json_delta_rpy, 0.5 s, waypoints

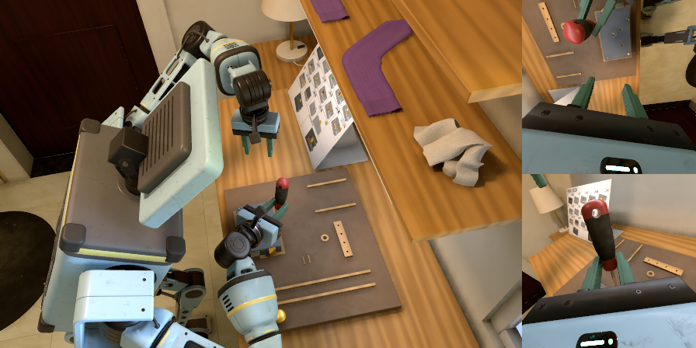R 442 25 197, 64 71 -29, 74 -67 0, 26. L 410 127 314, 0 0 -100, -94 34 0, 50. Base. Camera 370 -632 1152, 3 63 -78, 99 -14 -7

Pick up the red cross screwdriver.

{"right": {"position": {"x": -4.5, "y": -2.2, "z": 0.8}, "rotation": {"roll": 2.1, "pitch": -2.4, "yaw": 5.4}, "grip": 0.13}, "left": {"position": {"x": 1.9, "y": -15.0, "z": -0.1}, "rotation": {"roll": -0.5, "pitch": 0.5, "yaw": 0.0}, "grip": 0.45}, "base": {"forward": 0.1, "left": 0.0, "turn_left": 0.0}}
